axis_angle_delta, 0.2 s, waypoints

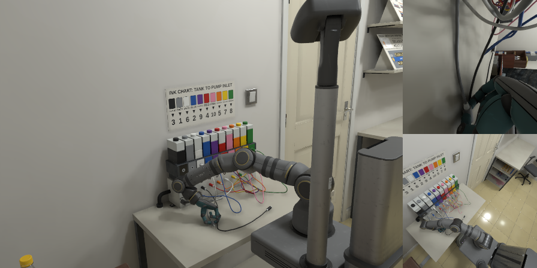R 407 168 3, -59 23 -77, -35 -94 0, 3, tips 14 28 91, 15 48 93, 5 38 53. Base. Camera -465 825 696, 79 -56 -26, -59 -81 -5

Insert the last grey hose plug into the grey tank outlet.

position: 0.1 -0.1 3.3; rotation: 0.17 -0.52 0.84 8.0; gripper: 0.0; thumb: 0.2 0.9 -0.4; index: 0.2 -0.9 -0.5; middle: 0.0 0.0 0.0
base: 0.0 -0.1 0.0
